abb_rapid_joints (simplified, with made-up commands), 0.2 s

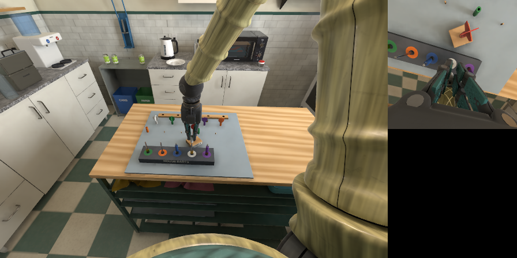R joints 154 10 6 123 -20 -34 43, 610 -223 156, -1 0 -100, -42 -91 0, 12. Torso joints 679. Base. Head -23 41. Camera 128 -33 635, 70 -29 -66, -38 -92 0
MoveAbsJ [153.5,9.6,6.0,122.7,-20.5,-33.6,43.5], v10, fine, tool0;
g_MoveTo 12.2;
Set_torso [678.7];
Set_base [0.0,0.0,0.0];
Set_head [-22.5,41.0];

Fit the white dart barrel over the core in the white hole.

MoveAbsJ [152.7,9.3,5.8,122.8,-20.6,-32.4,43.6], v50, fine, tool0;
g_MoveTo 0.4;
